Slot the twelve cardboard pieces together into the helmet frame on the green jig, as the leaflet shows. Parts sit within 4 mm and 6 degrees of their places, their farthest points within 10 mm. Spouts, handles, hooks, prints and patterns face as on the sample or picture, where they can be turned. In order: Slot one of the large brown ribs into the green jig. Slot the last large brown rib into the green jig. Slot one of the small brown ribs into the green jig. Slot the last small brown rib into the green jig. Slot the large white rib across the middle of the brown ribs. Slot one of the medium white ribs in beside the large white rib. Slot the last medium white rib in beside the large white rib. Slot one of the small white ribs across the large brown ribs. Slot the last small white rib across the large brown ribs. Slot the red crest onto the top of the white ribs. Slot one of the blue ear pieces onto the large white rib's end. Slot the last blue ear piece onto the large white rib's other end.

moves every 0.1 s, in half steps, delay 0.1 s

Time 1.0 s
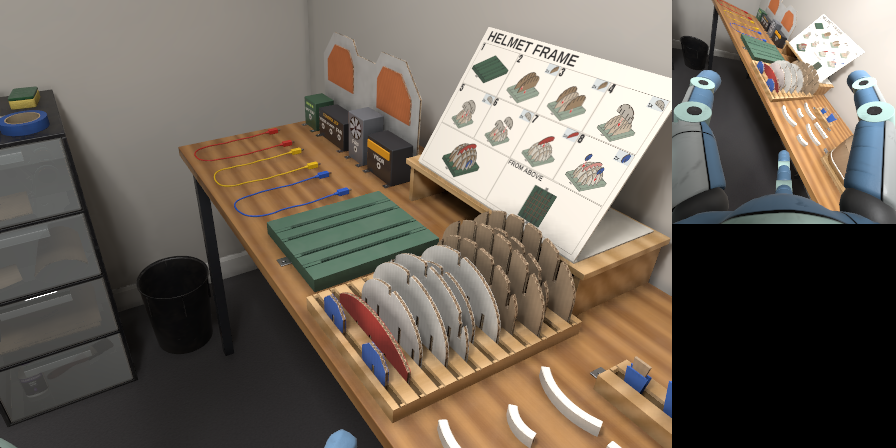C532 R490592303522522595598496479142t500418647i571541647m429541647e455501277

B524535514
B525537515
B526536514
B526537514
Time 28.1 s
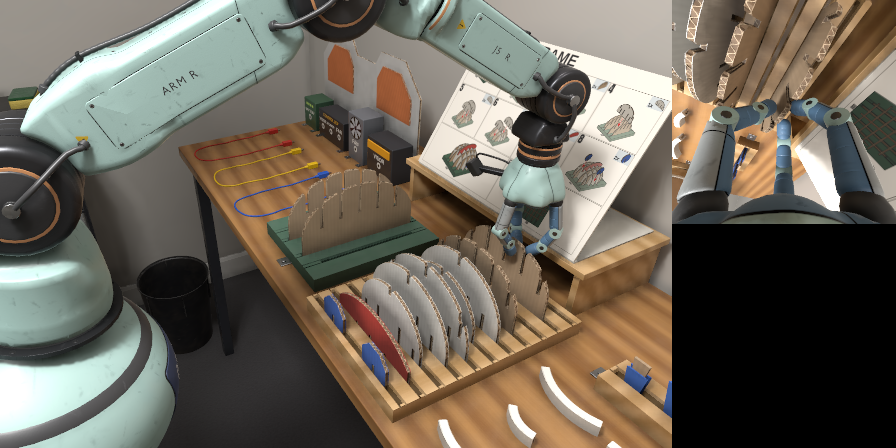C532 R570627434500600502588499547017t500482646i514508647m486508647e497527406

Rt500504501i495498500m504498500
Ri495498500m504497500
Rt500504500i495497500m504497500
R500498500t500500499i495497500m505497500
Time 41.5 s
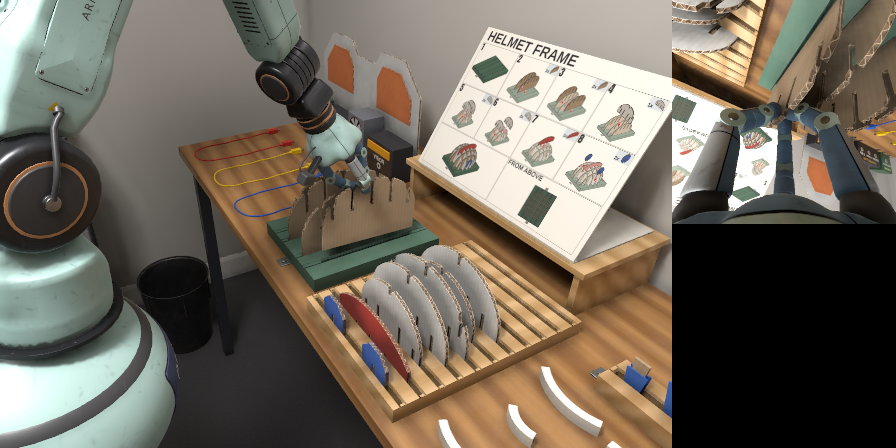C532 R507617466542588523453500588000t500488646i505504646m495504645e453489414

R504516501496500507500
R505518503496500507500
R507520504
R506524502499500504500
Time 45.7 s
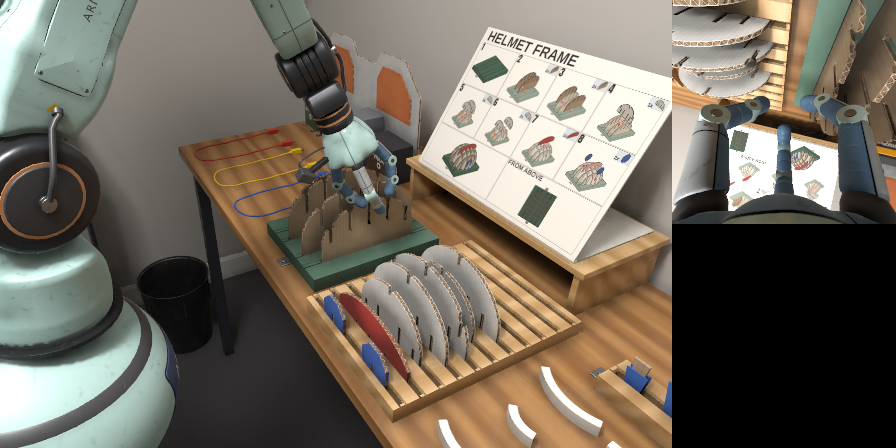C532 R515617452540592501498500600038t500473646i525515646m477513646e455489413

R534494441504560524500
R534496441507560522500
R534498441509558521500
R537502439511560520500
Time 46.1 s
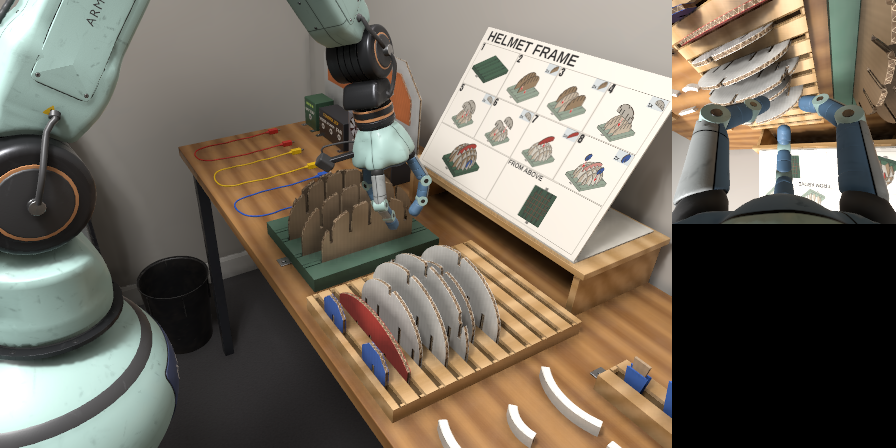C532 R522616439521597491542500591038t500473646i524514647m477513646e461491409

R537504439512560518500
R534506441512556516500
R529510445513550514500
R522514456512540509500
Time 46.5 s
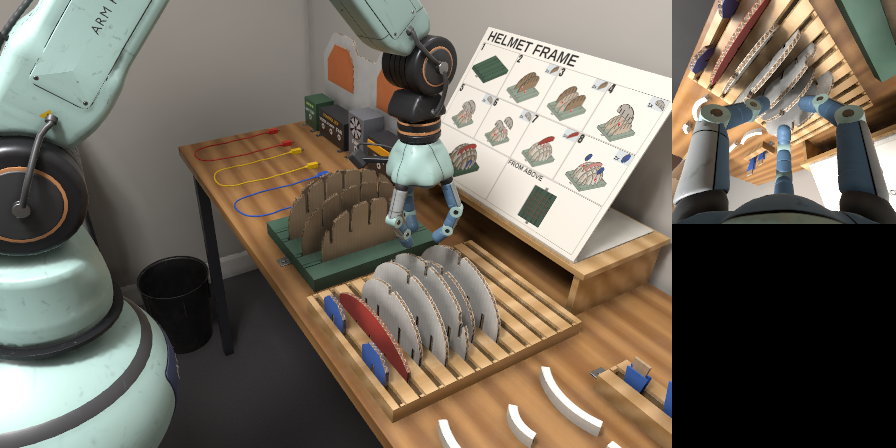C532 R529617426504600495576500565038t500473646i524514647m477513646e469494403

R516516469509528506500
R509518480505518503500
R505516489502512501500
hold
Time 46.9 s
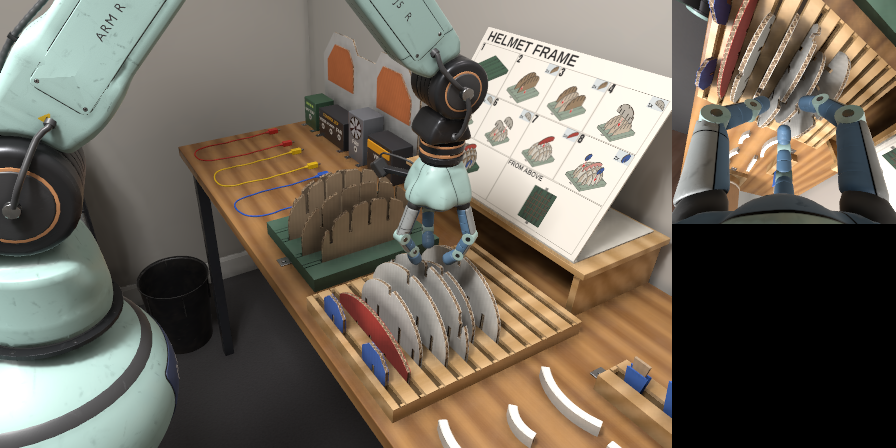C532 R533620420499600501588500548038t500473646i524514647m477513646e475496399

R500502500500500500500
hold
hold
hold
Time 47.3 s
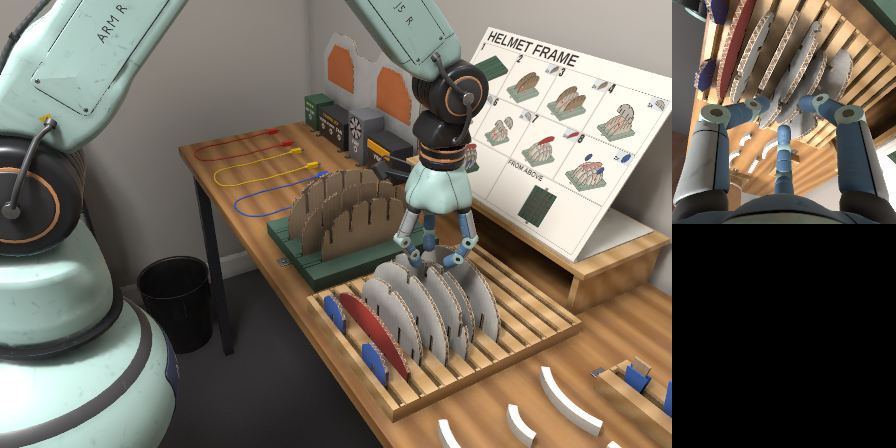C532 R533621420499600501588500547038t500473646i524514647m477513646e475497399

hold
hold
R500510500t500504500i495497500m504498500
R501522498
R502526499t500504500m504498500
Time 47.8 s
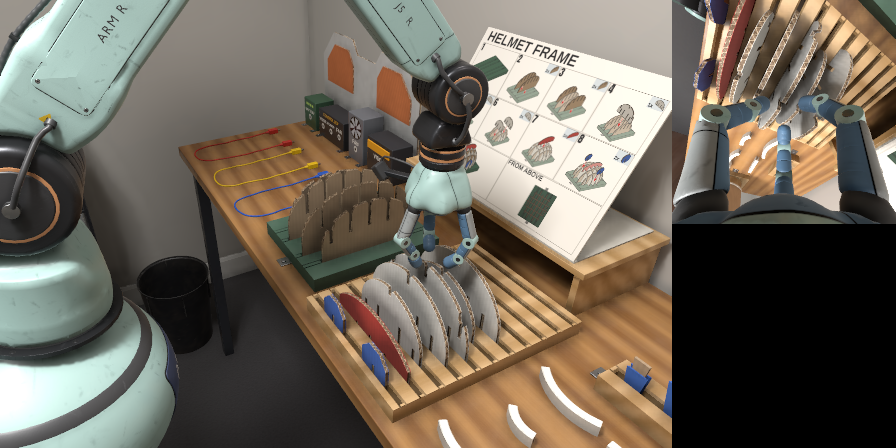C532 R533622420499600501588500547034t500475646i522513647m478513646e477498399

R502524501t500504500i495497499m504498500
R500516500t500504500i495497500m504498500
R500510500t500504500m504498500
Rt500504500i496498500m504497500
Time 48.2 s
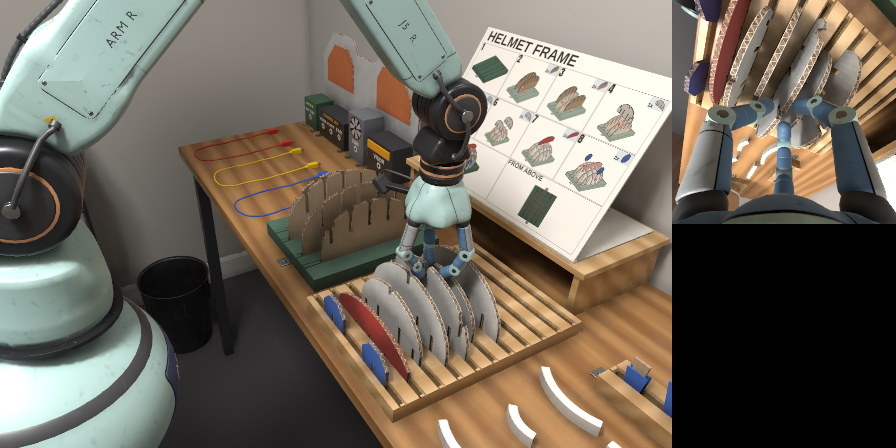C532 R533627419499600501588500547025t500479646i517510646m482511646e478500400

Rt500504500i495497500m504497500
Rt500504500m504497500
Rt500504500i496497500m504498500
Rt500504500i495497500m504498500
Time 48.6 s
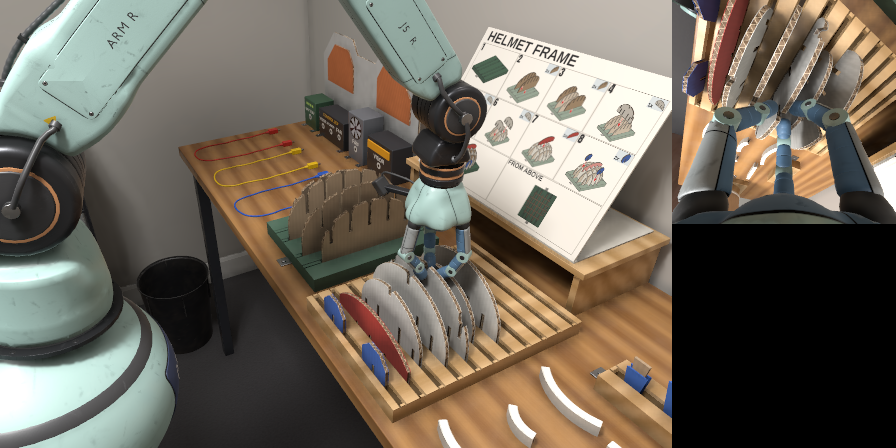C532 R533627419499600501588500547014t500484646i512507647m487508647e479500400

R500498500t500504500i495497500m504498500
R500486500t500499500i495497500m504497500
R500472500t500499500i494496499m505497500
R500456500t500506497i492495495m506496496
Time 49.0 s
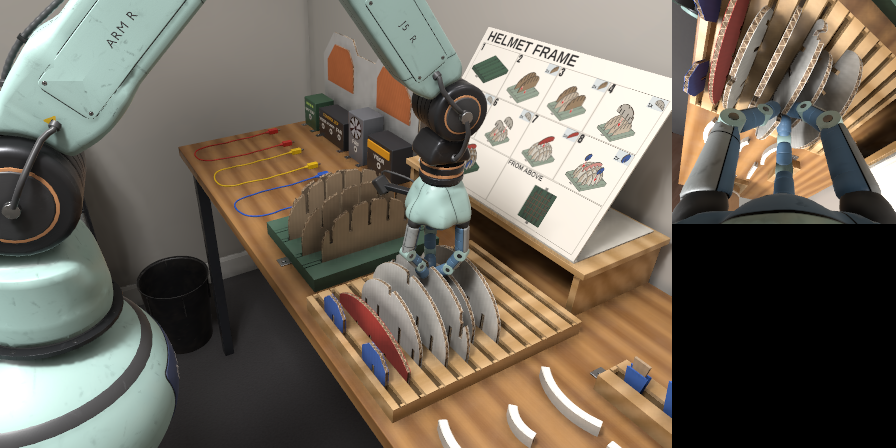C532 R533626419499600501588500547007t500486647i508506648m490506647e478499400

R497442503t500518491i481488485m518490486
R495426511500502500500t500526484i472483474m527484475
R492414521t500527483i471482471m529483473
R485414535i471482472
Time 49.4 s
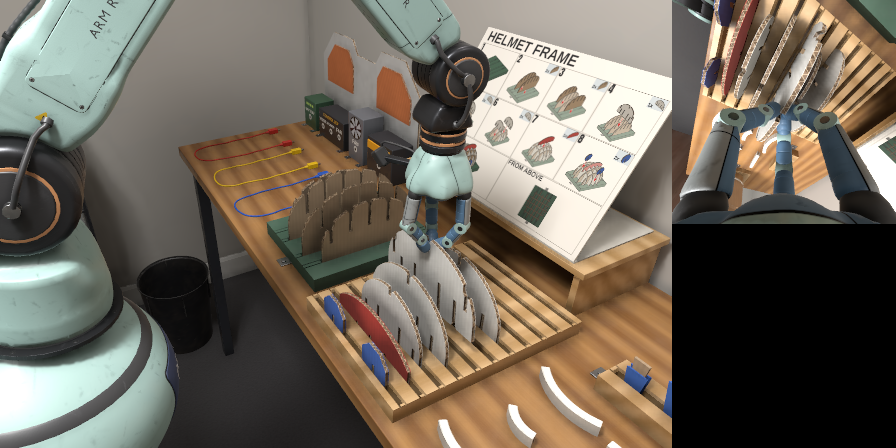C532 R532611421500600501588500547000t500488646i504503645m494504645e469492398

R476418552m528484475
R473428565
R469440572
R465452580i472482473
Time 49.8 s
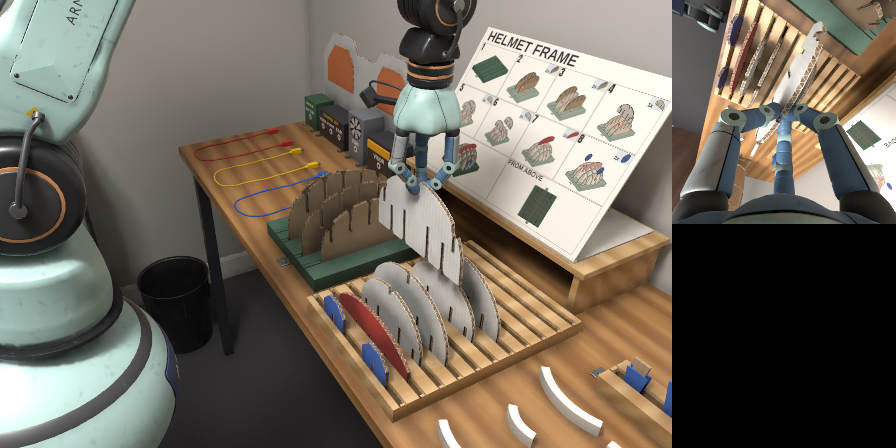C532 R528595431500600501588500547000t500489645i504504645m494504645e461487399

R461460585
R461472587
R458480588
R457488594
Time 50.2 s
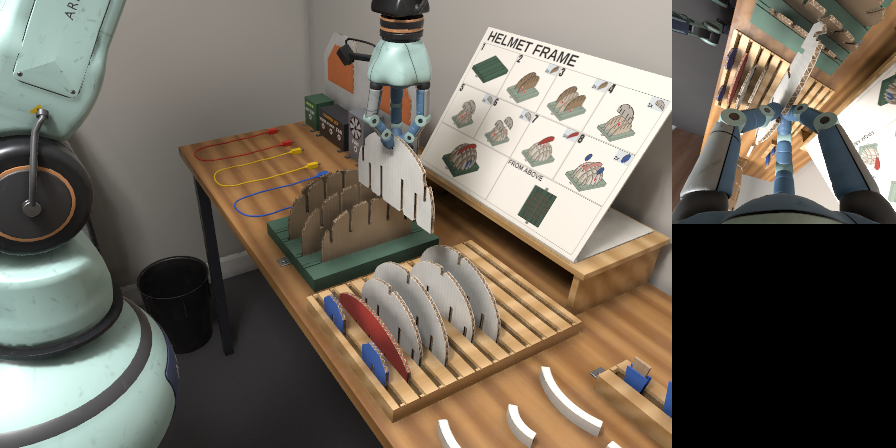C532 R519586449499600501588500547000t500489645i504504645m494504645e456486403

R457496594
R462504589
R464510584
R472514567
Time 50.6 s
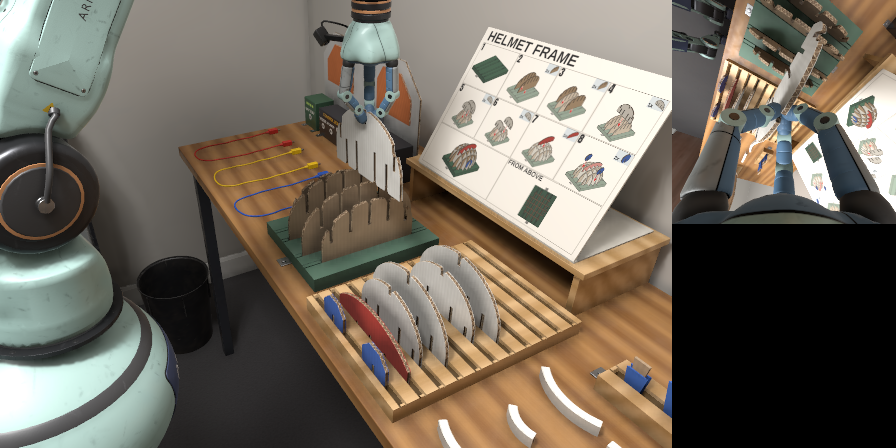C532 R510585470499600500588501547000t500489645i504504645m494504645e455489412

R479518550
R488522530
R492520516
R497512505
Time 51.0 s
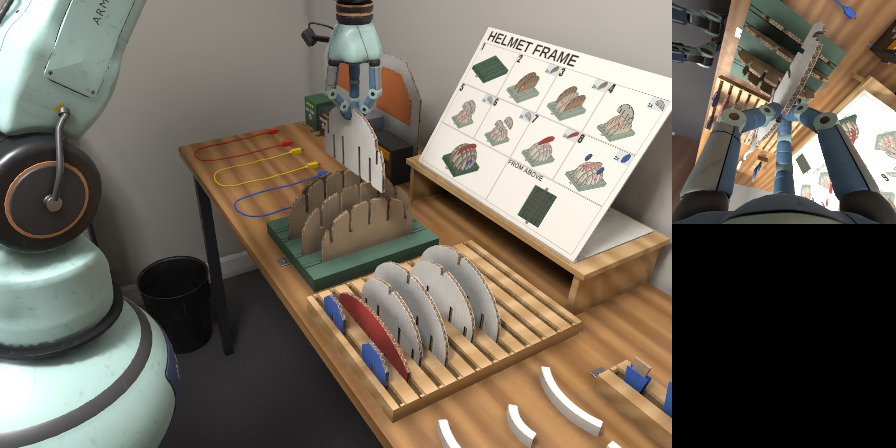C532 R505589482499600501588501547000t500489645i504504645m494504645e456492418

hold
hold
R500500500
R502502501
R503504503503498503500
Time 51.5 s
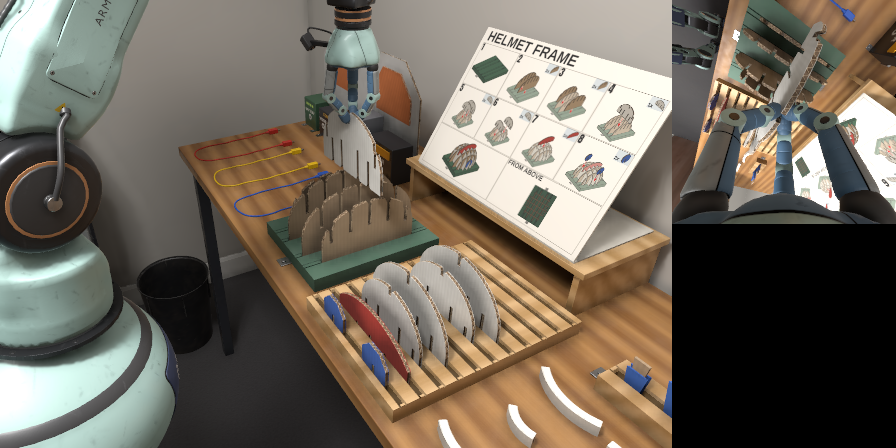C532 R504590482499600501588501547000t500489645i504504645m494504645e456493419

R505506503505498505500
R504510501
R502512501
R500516500
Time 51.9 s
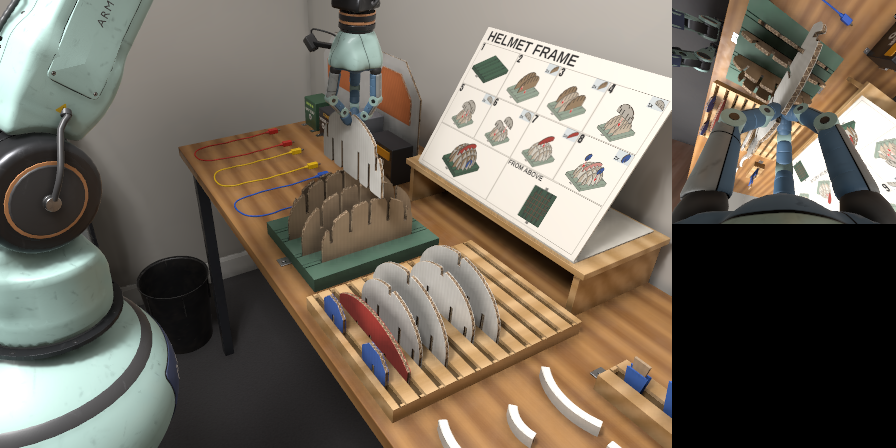C532 R505592483496600503588502548000t500489645i504504645m494504645e458494419

R498518499
R500522500
R500528500
R500532500
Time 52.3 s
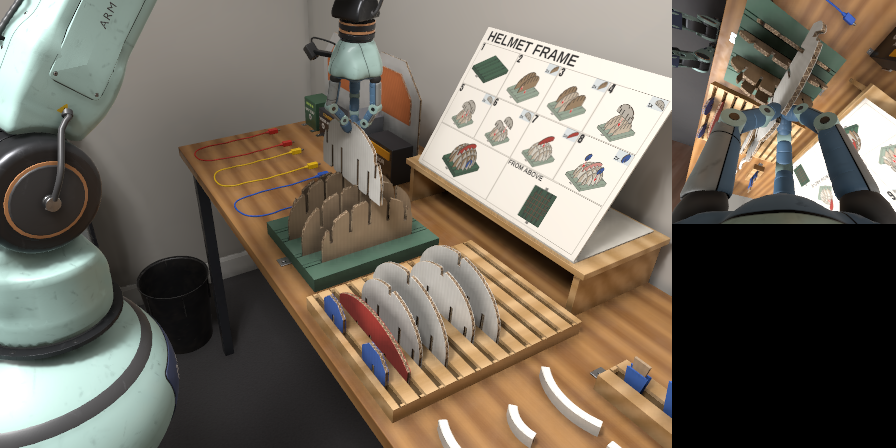C532 R505596483496600503588502548000t500489645i504504645m494504645e459495420

R499532502
R499534502
R500536500
R500534500
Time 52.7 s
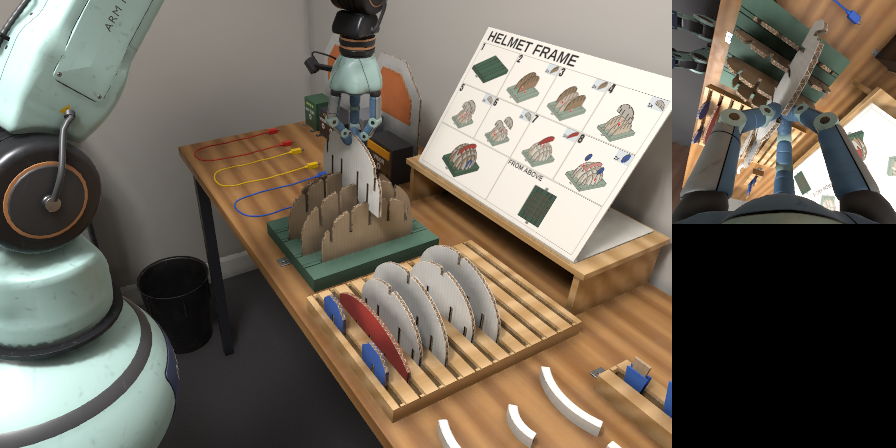C532 R505602483496600503588502548000t500489645i504504645m494504645e460497422

R500534500
R500534500
R500530500
R500524500
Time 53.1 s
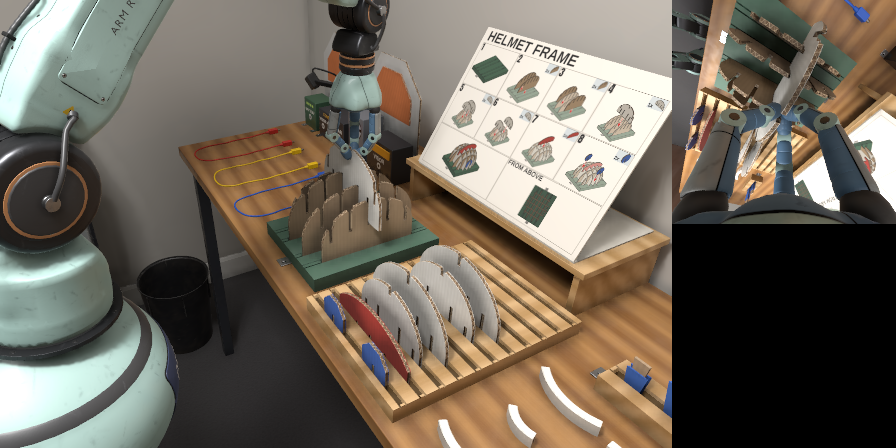C532 R505609483496600503588502548000t500489645i504504645m494504645e462499424

R500518500
R500510500
hold
hold
